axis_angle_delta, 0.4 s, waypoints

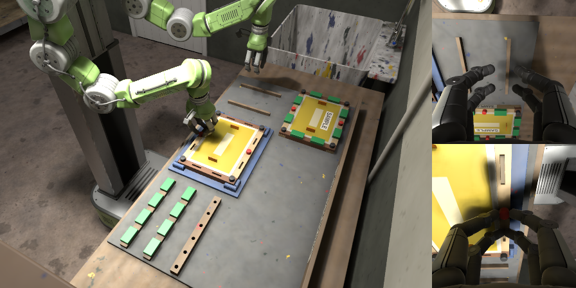R 408 -32 60, 0 14 -99, -100 0 0, 13, tips 18 -14 145, 18 16 145, -18 7 146, -18 -7 146. L 459 314 130, 0 0 -100, 0 100 0, 30, tips 18 23 146, 18 -23 146, -18 -23 147, -18 23 147. Base. Camera 800 -720 813, -31 62 -72, 89 45 0

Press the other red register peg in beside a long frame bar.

right position: 0.0 -0.1 0.3; rotation: 1.00 -0.04 -0.05 0.1; gripper: 4.1; thumb: 0.0 -1.7 0.1; index: 0.0 1.6 0.1; middle: 0.0 1.9 0.0; ring: 0.0 -1.9 0.0
left position: 0.0 0.0 0.0; gripper: 3.0; thumb: 0.0 0.1 0.0; index: 0.0 -0.1 0.0; middle: 0.0 0.0 0.0; ring: 0.0 0.0 0.0
base: 0.0 0.0 0.0
